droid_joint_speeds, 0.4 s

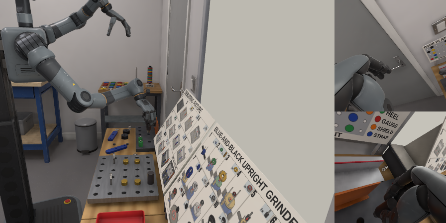R joints 30 22 -37 80 0 -103 106, 605 -238 922, 0 -1 -100, 30 -95 1, 17, tips 17 31 123, 25 64 125, 6 64 124, -13 41 57. L joints 101 57 -54 96 -100 99 -121, 512 34 1384, 0 0 -100, -100 0 0, 96, tips 17 13 122, 29 -106 123, 6 -107 125, -18 -107 121. Torso joints 778. Base. Camera 159 -1385 1412, 41 85 -32, 91 -42 4

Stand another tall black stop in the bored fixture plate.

[-0.42, 0.40, 0.33, 0.42, 0.03, -0.06, -0.03, 0.98, 0.000, 0.000, 0.000, 0.000, 0.000, 0.000, 0.000, 0.000, 0.000, 0.000, 0.000, 0.000, -0.01, 0.01, 0.00, 0.01, 0.00, -0.01, -0.01, 0.00, 0.000, 0.000, 0.000, 0.000, 0.000, 0.000, 0.000, 0.000, 0.000, 0.000, 0.000, 0.000, 0.000, 0.000, 0.000, 0.000]
